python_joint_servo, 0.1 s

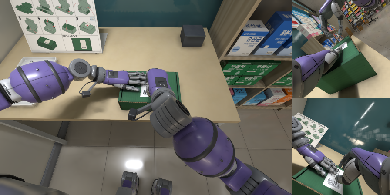R joints 36 17 -57 131 159 77 -126, 410 52 143, 39 23 -89, 90 13 42, 27, tips 15 25 124, 21 67 125, 4 67 125, -12 68 121. L joints 54 58 -59 98 -71 33 110, 446 152 32, 17 -26 -95, -29 91 -30, 31, tips 55 -104 74, 27 -144 95, 4 -155 100, -18 -145 97. Torso joints 465. Base. Head 11 60. Camera 134 12 536, 49 9 -87, 18 -98 0
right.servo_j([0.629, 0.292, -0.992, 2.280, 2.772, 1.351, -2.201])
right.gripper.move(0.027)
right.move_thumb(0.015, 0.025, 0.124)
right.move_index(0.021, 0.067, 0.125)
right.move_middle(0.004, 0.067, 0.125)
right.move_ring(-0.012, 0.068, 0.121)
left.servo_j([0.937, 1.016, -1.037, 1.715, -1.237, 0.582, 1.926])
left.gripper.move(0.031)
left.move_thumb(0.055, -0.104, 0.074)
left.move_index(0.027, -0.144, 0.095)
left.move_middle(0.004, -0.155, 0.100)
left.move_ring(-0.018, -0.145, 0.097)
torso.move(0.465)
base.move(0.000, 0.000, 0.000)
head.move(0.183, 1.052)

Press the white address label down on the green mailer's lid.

right.servo_j([0.632, 0.286, -0.991, 2.298, 2.782, 1.382, -2.212])
right.gripper.move(0.026)
right.move_thumb(0.015, 0.026, 0.124)
right.move_index(0.021, 0.066, 0.125)
left.servo_j([0.977, 1.010, -1.087, 1.703, -1.321, 0.594, 2.014])
left.gripper.move(0.016)
left.move_thumb(0.055, -0.104, 0.075)
left.move_index(0.026, -0.135, 0.106)
left.move_middle(0.002, -0.143, 0.113)
left.move_ring(-0.018, -0.140, 0.102)
